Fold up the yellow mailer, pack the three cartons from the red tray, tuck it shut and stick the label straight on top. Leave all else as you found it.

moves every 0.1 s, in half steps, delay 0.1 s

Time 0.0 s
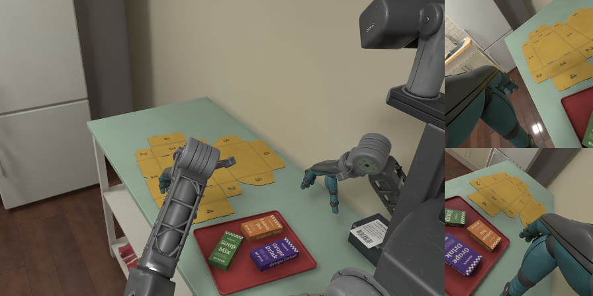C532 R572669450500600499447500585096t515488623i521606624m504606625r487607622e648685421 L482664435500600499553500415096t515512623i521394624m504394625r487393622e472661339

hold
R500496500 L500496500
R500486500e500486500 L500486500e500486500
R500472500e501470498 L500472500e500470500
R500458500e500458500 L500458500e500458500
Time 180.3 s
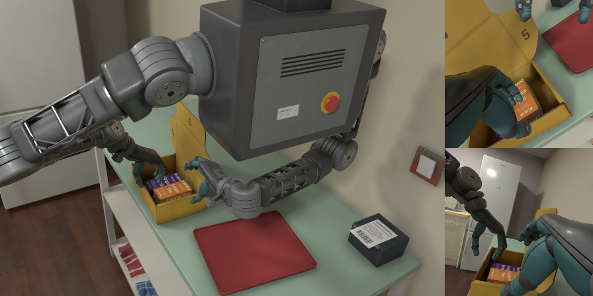C532 R488675459443573537481444581084t515497624i521596625m504597625r487597622e592651477 L452689485501600501412501453040t515481625i521426625m504426625r487425622e404608398

R543550442490502503500
R531538456493502501500
R516520476
R506508491
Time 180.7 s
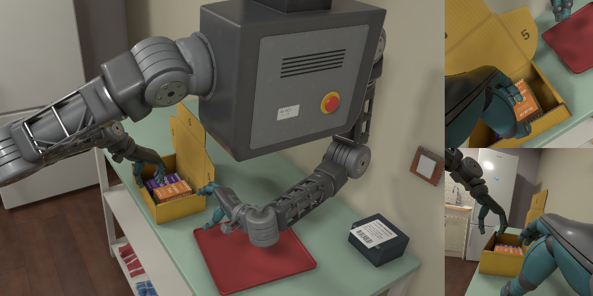C532 R496685447443575533483450585084t515497624i521596625m504597625r487597622e595651471 L452689485501600501412501453040t515481625i521426625m504426625r487425622e404608398

hold
hold
hold
R499498502498502504500
R497494503495506507500e507498488
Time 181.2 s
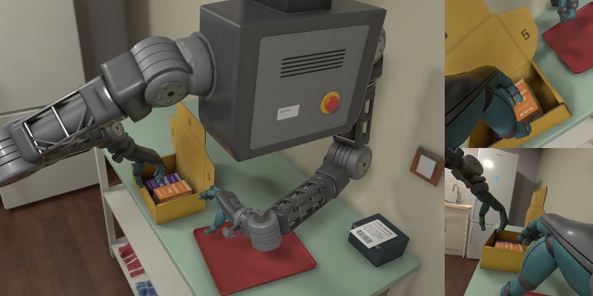C532 R496685447443575533483450585084t515497624i521596625m504597625r487597622e595651471 L452689485501600501412501453040t515481625i521426625m504426625r487425622e404608397

R497488503492512514500e517494468
R498484504490518520500e525490450
R504486510488522525500e532486437 L500500500
R509488515488524525500e537480429
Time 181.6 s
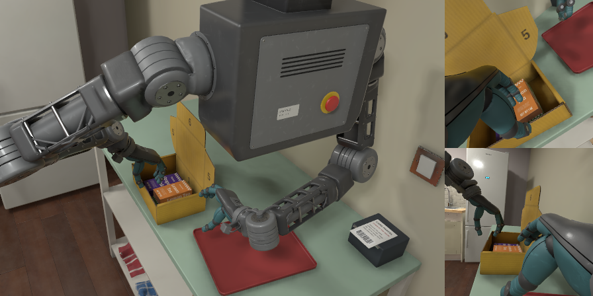C532 R496682448438571534497454589084t515497624i521596625m504597625r487597622e599649462 L452689485501600501412501453040t515481625i521426625m504426625r487425622e404608398

R519492516490524524500e541474426
R528498516493524523500e539470425
R534504516494522519500e537468431
R534508512497516514500e530468441
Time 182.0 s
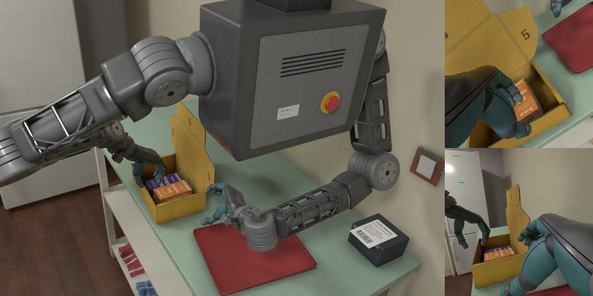C532 R500681452433562540519462590084t515497624i521596625m504597625r487597622e607643447 L452689485501600501412501453040t515481625i521426625m504426625r487425622e404608398

R529508508498512510500e525472454
R524506503500508506500e516480470
Re509488484
R504502502
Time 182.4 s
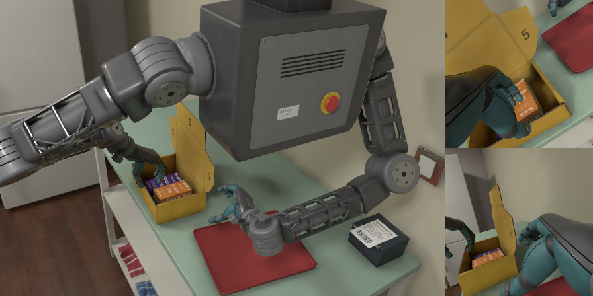C532 R505682453432559545529465589084t515497624i521596625m504597625r487597622e611638440 L452689485501600501412501453040t515481625i521426625m504426625r487425622e404608398

hold
R500500500
hold
hold
R513502520500506500500 L518504488
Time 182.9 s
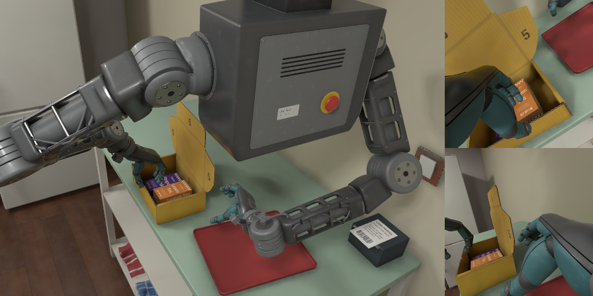C532 R505682453433559545529465589084t515497624i521596625m504597625r487597622e611638440 L452689485501600501412501453040t515481625i521426625m504426625r487425622e404608398

R528504544500510500500 L540508475
R543508569500514500500 L563514461
R550510585500518500500 L569518457
R545510598500520500500 L555524464
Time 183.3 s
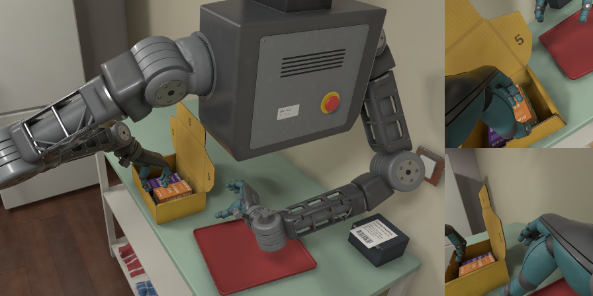C532 R513684466437559551537465586084t515497624i521596625m504597625r487597622e616638444 L463692478501600501412501453040t515481625i521426625m504426625r487425622e405609395

R532508602500516500500 L537530478
R501504598500510500500 L518532488
R474500586 L508530490
R462500562 L503532488
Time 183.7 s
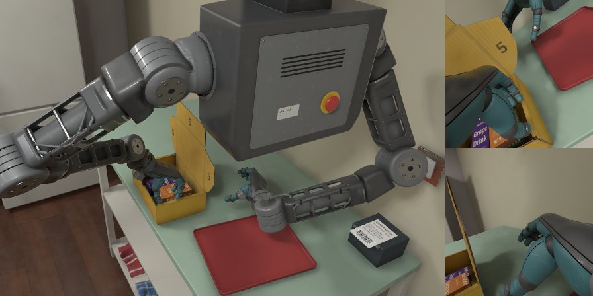C532 R516685484441559556543465583084t515497624i521596625m504597625r487597622e617640450 L468696476501600501412501453040t514481625i521426625m504426625r487425622e407612394

R468500541 L506538485
R472500521 L507538483
R470500510500498500500 L504538484
R470500499500492500500 Li501500500
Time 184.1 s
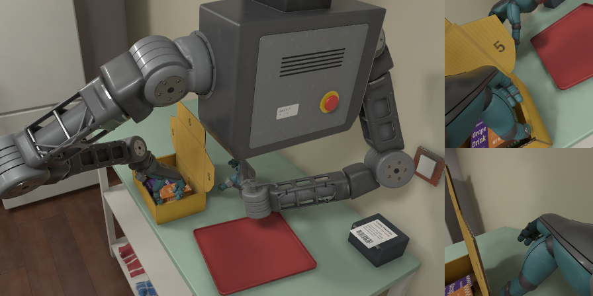C532 R508685492441559556544465583084t515497624i521596625m504597625r487597622e611643452 L468697475499600501412500453040t513481624i520427625m504426625r487425622e407612394

R471498491500488500500 L503538486499502497500t502493500i501503500m500502500
R470498488500486500500 Lt502487498i500507499m500503499
R467496491500486500500 Lt503481497i500510499m500505499
R467488495500486500500t503497500 Li500509499
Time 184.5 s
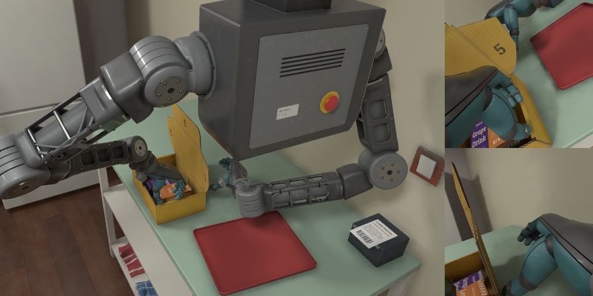C532 R501685491437558551537465586082t512500624i521596625m504597625r487597622e609644454 L468697475499600501412500453039t514482624i520427625m504428624r487425622e407612394

R468480498500488500500 Lt503483497
R470474499499490502500t507496500 Lt502485498i501507499m501500500
R474470500t508497500 Lt502489499i501505500m500498501
R477470504499498502500t509498500 Lt502492500i501503500m500497501
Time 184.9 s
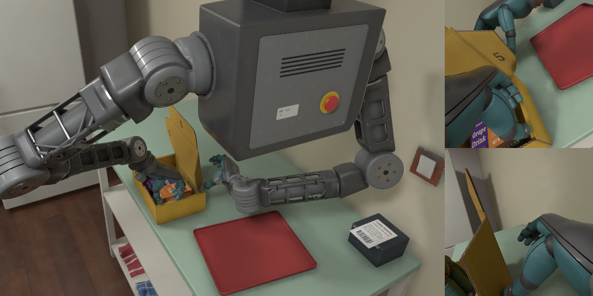C532 R494681491433558545529465589085t511496624i521596625m504597625r487597622e608645455 L468697475499600501412500453037t513481623i520427625m504430624r487425622e407612394

R478468506t509499500 Lt502494500i500502500
R478470511t509501501 Lt502496500i500501500m500498500
R478472513
R478478521t509504501
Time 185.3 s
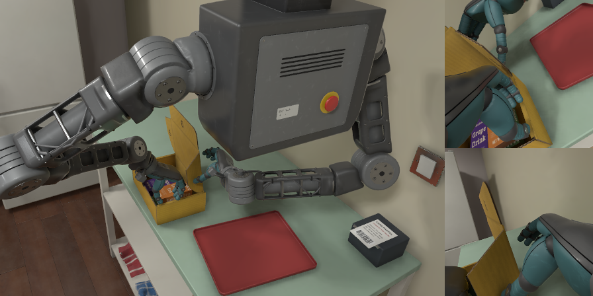C532 R490676492432558545528464589088t514493624i521596625m504597625r487597622e605646454 L468697475499600501412500453039t513481623i520428624m504428625r487425622e407612394

R481486525t508505501 Lt503491500i501503500m500501500
R490492520t507506501 Lt503486499i501506500m500502500
R496494509t505506502i500494500m500494500r500495500 Lt503483498i500507499m501503499
R504496495t503506502i500488500m500488500r500488500 Lt503484498
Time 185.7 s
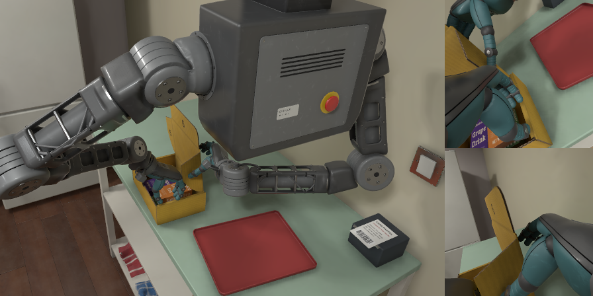C532 R487674495432559544527465590091t513490623i521596625m504596625r487597622e603646455 L468697475499600501412500453038t513481623i521428624m503429625r487425622e407612394

R513498479t503506502i500488500m500488500 Lt502486499i500506500m501501500
R517502474t503505502i500488500m500488500r500488500 Lt502489499i500504500m500499500
R520504478t503504501i499500500m500501500r500494500 Lt502491500i500503501m500498501
R518502483t502511502i499497500m500499500r500495500 Lt502494500i500501500
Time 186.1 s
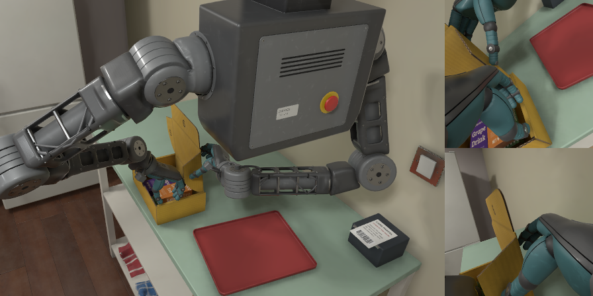C532 R489673492432558545529465589073t513494624i521581625m504582625r487583622e605645453 L468697475499600501412500453037t513481623i520428624m504430624r487425622e407612394

R517502485t502512501i500498500r500497500 Lt502495501m500498501
R513502488t502512501i500495500m500497500 Lt502496500i501499500
R513504488t501509500 Lt502497501i501499501m500498500
R513504490t501509500i500495500m500496500r500498500 Lt502498501
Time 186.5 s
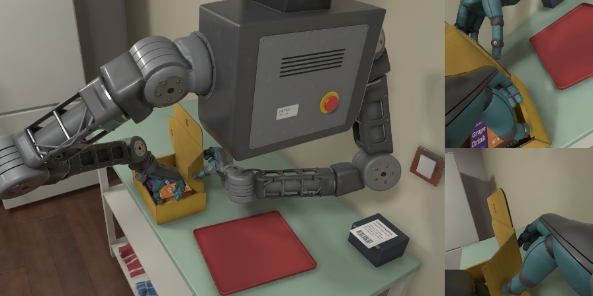C532 R491674489432558545529465589061t514505626i521579625m504583625r487579622e607645452 L468697475499600501412500453038t513481623i520428624m504428625r487425622e407612394

R515502491t501510499i500495499m500496499r500498500 Lt502495501i500500501
R514502493t501511499i500493499m500494499r500498500 Lt502491500i500502501m500501500
R513504490t501512498i500492499m500493499 L503534488t502490499i500502500m500502500
R512504492t501513498i500493499m500493499 L500516494t502493500i501501500m500501500
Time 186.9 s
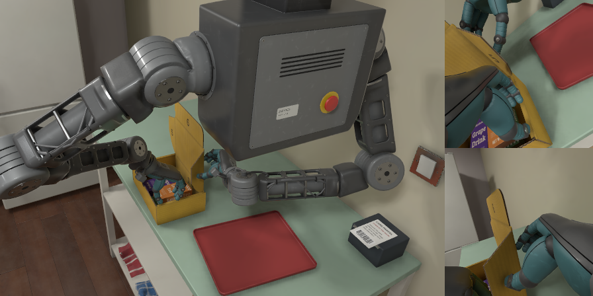C532 R493674487432558545529465589045t515515625i521572625m504577625r487577622e608644452 L468697475499600501412500453038t513481624i520429625m504427625r487425622e407612394

R512504492t500501500i500505501m500500501 L494494504t502496501i501503501m500504501r500505500
R509502493t500496501 L482466527498498495500t502496501i501503501m500504501
R507500494 L465442555497496497500t501497500i500503500m500505500r500505500
Rt500497500 L450440575497496497500t501494499i500504499m500502499r500505500
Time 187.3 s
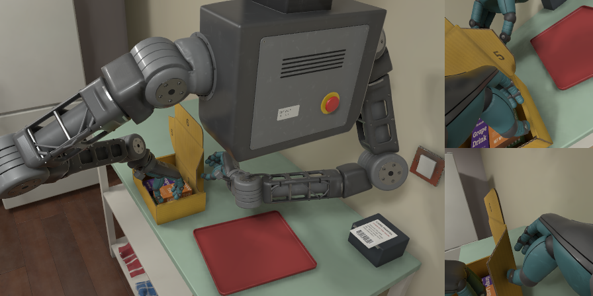C532 R496675485432558545529465589043t515518625i521575626m504576625r487577622e610644452 L464691480501600499412500452030t515476625i521431626m504432626r487429622e405611396

L445448581497496497500t502480495i499511497m500506498
L444454585494496498500t501495499i500503499m500502499e493502555
L441454586494494498500t501486496i500508498m500506499e493502560
L442454589494494498500t499510503i500495502m500498501
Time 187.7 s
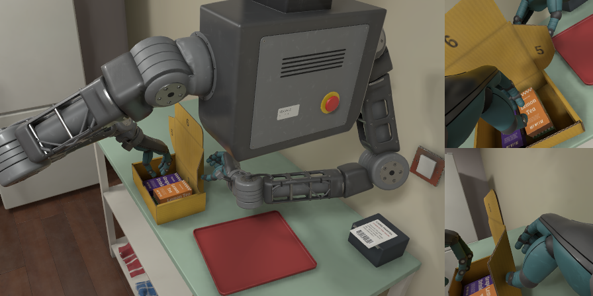C532 R496675485432558545529465589044t515517624i521576626m504576625r487577622e610643452 L453680497503600496414500449012t516464622i521438624m504436624r487433622e404611407

R500502500 L448454587494494498500
L460450589493494497500t499511503i500494502
L473446593491492494500
L495442593488492493500
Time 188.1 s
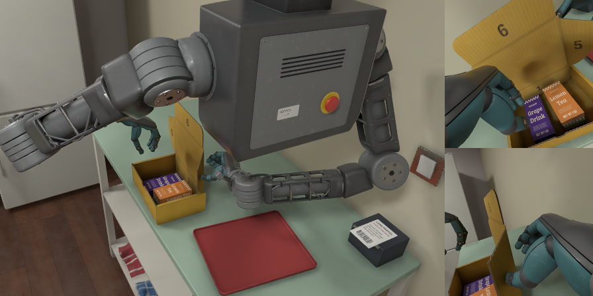C532 R496675485432558545529465589044t515517624i521576626m504576625r487577622e610644452 L444671513505599491416500446023t515472624i521434625m504434625r487433622e405612423

L514440592486492492500
L533442589486492492500
L545448585486490492500
L565466574490494494500e535490585
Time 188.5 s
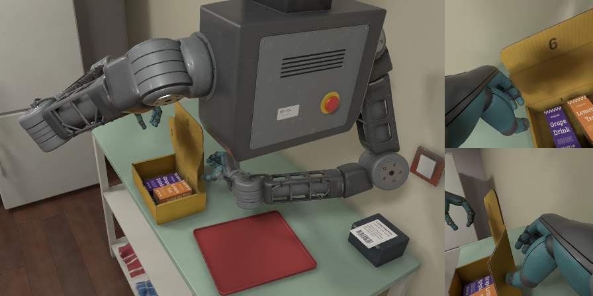C532 R496675485432558545529465589044t515517624i521576626m504576625r487577622e610644452 L450658534513597481420499440024t515473624i521434625m504434625r487433622e411611443

L578482562494496498500
L574496545
L558500532
L532502517
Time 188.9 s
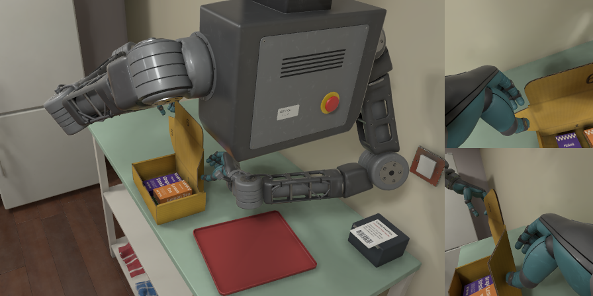C532 R496675485432558545529465589044t515517624i521576626m504576625r487577622e610644452 L463656544514597478421498439024t515473624i521434625m504434625r487433622e418611455

hold
hold
hold
R496502498 L492518499502502496500
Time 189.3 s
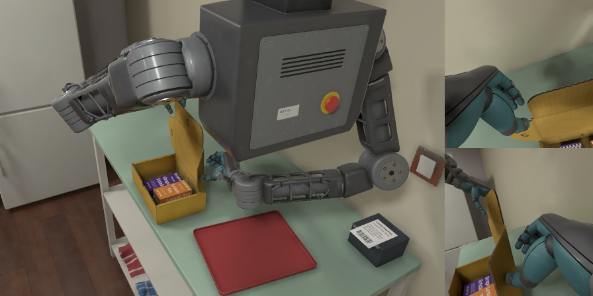C532 R496675485432558545529465589044t515517624i521576626m504576625r487577622e610644452 L466656545514597479421498439024t515473624i521434625m504434625r487433622e418611456

R492502499 L486536498502504494500
R492500499 L487550499
L496550500
L500552500503500499500
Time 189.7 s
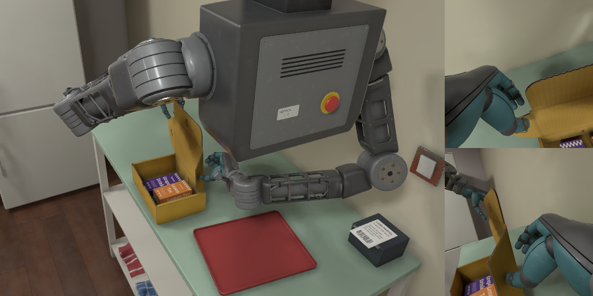C532 R495675485432558545529465589044t515517624i521576626m504576625r487577622e609644451 L464664545516596479420501440024t515473624i521434625m504434625r487433622e420614455

L502548501501498498500
L501528503499484497500
L501510503495470496500
L498500499493464495500e483504472
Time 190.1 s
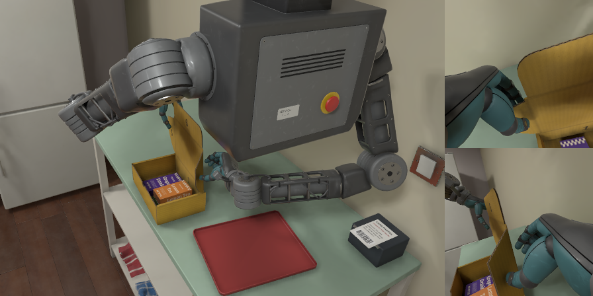C532 R495675485432558545529465589044t515517624i521576626m504576625r487577622e609644451 L464671545519596480424502435024t515473624i521434625m504434625r487433622e421618453

L501500498494464493500
L501500498494462493500
L501502498495462491500
L501500498495462491500
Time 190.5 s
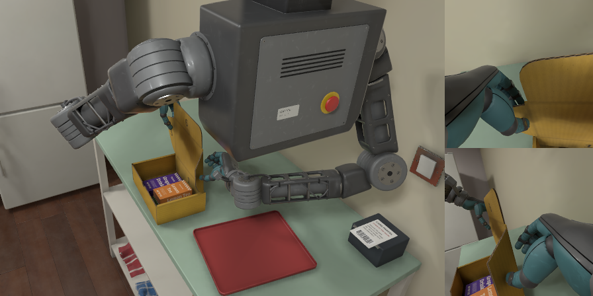C532 R495675485432558545529465589044t515517624i521576626m504576625r487577622e609644452 L465671545529594482445501417024t515473624i521434625m504434625r487433622e418619447

L498500499497462492500
L496500498497462492500
L492502499497464492500
L492502499497464490500
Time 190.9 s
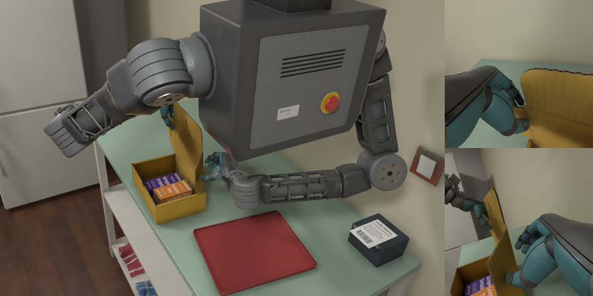C532 R495675485432558545529465589044t515517624i521576626m504576625r487577622e609644452 L465670545538592489469501405025t514474625i521434625m504434625r487432622e416621440

L490502498497462490500t501499500
L491502496497462490500t501498500
L491502496499462493500t501497500i500505500m500505500
L491502494502462496500e498508469
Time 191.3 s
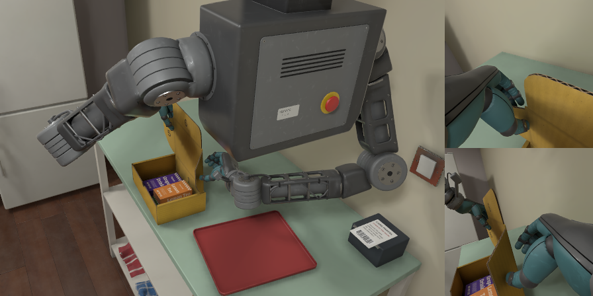C532 R495675485432558545529465589044t515517624i521576626m504576625r487577622e609644452 L463670545546589500498501400026t513475625i521434626m504434625r488432622e415623434

L494504493503462499500i500506500m500505500
L494504489504462500500i500506500m500505500
L497502486504462500500i500506500m500505500
L498502484504460500500i500506500m500505500
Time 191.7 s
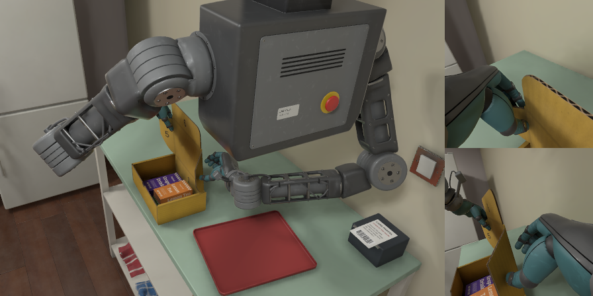C532 R495675485432558545529465589044t515517624i521576626m504576625r487577622e609644452 L462670544545588513522504402018t513474625i521441626m504440625r488431622e417626427

L498502484504460502500i500506500m500505500r500502499
L500502483502462501500i500506500m500505500
L503502482502462501500t502498500i500504500m500501500r500502499
L506502481504462502500t503485496i499507497m500503498r500503499
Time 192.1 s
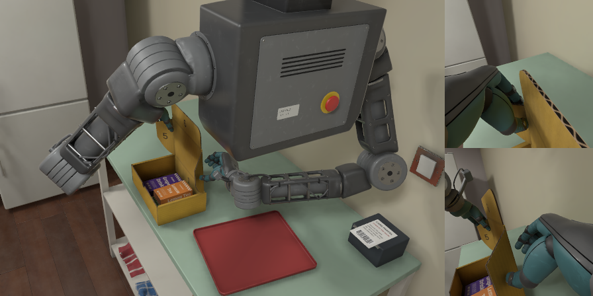C532 R495675485432558545529465589044t515517624i521576626m504576625r487577622e609644452 L461670541539588527547506412011t513472625i521448626m504445626r487431622e424634420

L509504482503460503500t504473490i499513493m500507495r500504499e546536482
L508502486503460503500t505466485i499517490m500511494r500506498
L506500490501464503500t505471487i499513492m501512494r501507498
L503500493501476503500i499514493m501513494
